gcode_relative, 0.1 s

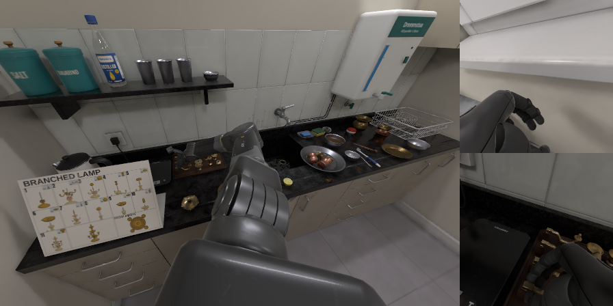R 443 -649 53, 37 22 -90, 51 -86 -1, 11, tips 15 34 125, 24 60 126, 6 60 126, -10 40 66, -21 39 59. L 269 648 256, 27 -7 -96, -27 -96 0, 30, tips 14 -24 124, 24 -69 126, 6 -69 126, -10 -40 66, -22 -39 59. Base. Head -77 38. Camera 8 -84 666, 18 -77 -62, -97 -22 0

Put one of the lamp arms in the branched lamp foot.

T1 G91 G1 X0.0 Y0.0 Z0.0 A0.0 B0.0 C0.0 S0.0
T1 M100 (thumb) 0.0 2.0 0.0
T1 M100 (index) 0.0 -2.2 0.0
T1 M100 (middle) 0.0 -1.8 0.0
T2 G91 G1 X0.0 Y0.0 Z0.0 A0.0 B0.0 C0.0 S29.9
